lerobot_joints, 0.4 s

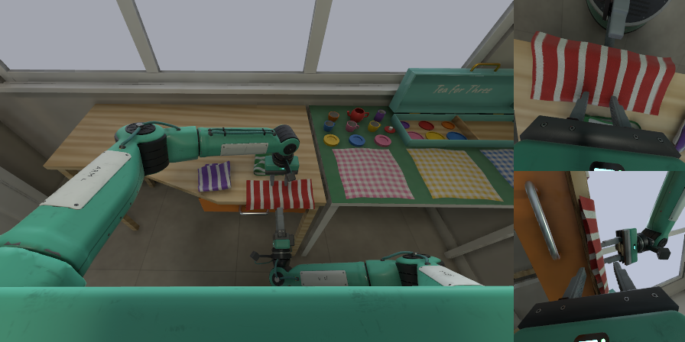R joints 26 26 -97 90 -84 -93 26, 463 -81 722, 95 1 31, -31 1 95, 53. L joints 74 4 -99 75 79 -77 -107, 569 -85 759, -4 0 -100, 0 100 0, 40. Torso joints 610. Base. Head 0 52. Camera 130 -1 1394, 61 0 -79, 0 -100 0
{"right_j1.pos": 25.6, "right_j2.pos": 25.8, "right_j3.pos": -96.8, "right_j4.pos": 90.2, "right_j5.pos": -84.0, "right_j6.pos": -93.1, "right_j7.pos": 25.7, "right_grip.pos": 48, "left_j1.pos": 74.1, "left_j2.pos": 3.6, "left_j3.pos": -98.5, "left_j4.pos": 74.5, "left_j5.pos": 78.9, "left_j6.pos": -77.4, "left_j7.pos": -106.9, "left_grip.pos": 37, "t1.pos": 610.4, "forward.pos": 0.0, "left.pos": 0.0, "turn_left.pos": 0.0, "pan.pos": -0.1, "tilt.pos": 52.0}

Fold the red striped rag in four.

{"right_j1.pos": 26.1, "right_j2.pos": 23.2, "right_j3.pos": -98.4, "right_j4.pos": 83.2, "right_j5.pos": -89.5, "right_j6.pos": -97.9, "right_j7.pos": 29.6, "right_grip.pos": 45, "left_j1.pos": 74.0, "left_j2.pos": 3.6, "left_j3.pos": -98.5, "left_j4.pos": 74.5, "left_j5.pos": 78.9, "left_j6.pos": -77.4, "left_j7.pos": -106.9, "left_grip.pos": 37, "t1.pos": 610.9, "forward.pos": 0.1, "left.pos": 0.0, "turn_left.pos": 0.0, "pan.pos": -0.1, "tilt.pos": 52.0}
